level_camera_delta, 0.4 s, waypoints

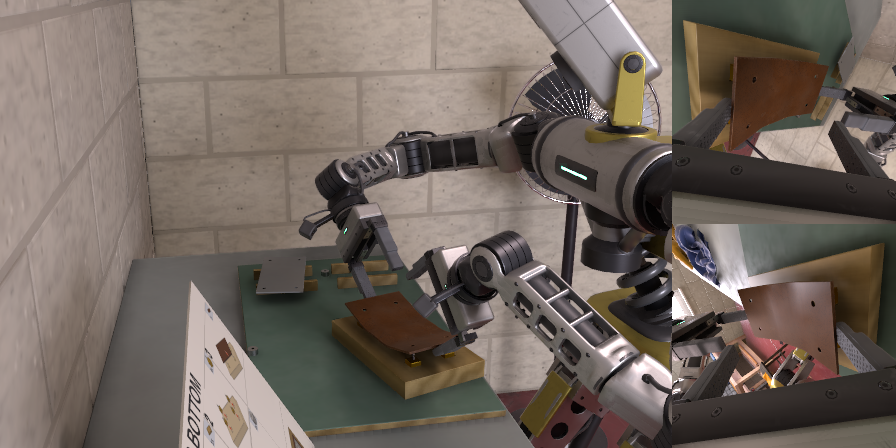R 70 470 1146, 35 65 -68, -29 76 58, 110. L 131 469 1025, -34 65 68, -29 -76 58, 110. Base. Camera 585, 0 31 95, 100 2 0

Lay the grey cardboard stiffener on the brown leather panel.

R500516501500499500500 L501517501500499500500 B500500500
